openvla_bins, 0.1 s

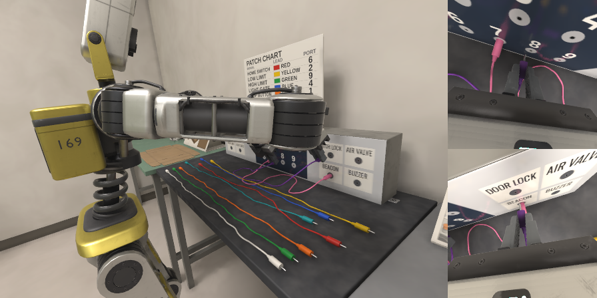R 317 27 688, 60 66 44, 45 18 -88, 13. L 214 51 896, 55 65 53, 59 14 -79, 13. Base. Camera 371, -12 -96 -26

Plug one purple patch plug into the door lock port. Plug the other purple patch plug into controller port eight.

129 128 128 128 123 127 0 131 131 128 129 132 130 0 128 128 128
